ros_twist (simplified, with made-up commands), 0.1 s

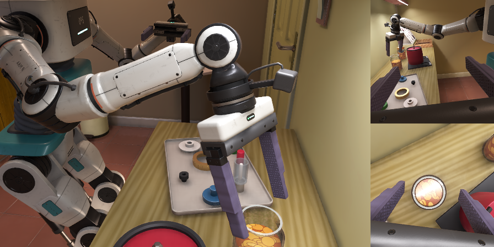R 576 -608 155, 26 -25 -93, -72 -69 -2, 106. L 395 87 300, -19 -98 -7, -98 19 6, 128. Camera 451 -967 481, 2 90 -44, 100 -2 -1

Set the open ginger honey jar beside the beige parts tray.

right_twist: {linear: {x: 0.026, y: 0.007, z: -0.024}, angular: {x: -0.08, y: 0.01, z: -0.01}}
right_gripper: {position: 0.106}
left_twist: {linear: {x: 0.000, y: 0.000, z: 0.000}, angular: {x: 0.00, y: 0.00, z: 0.00}}
left_gripper: {position: 0.128}
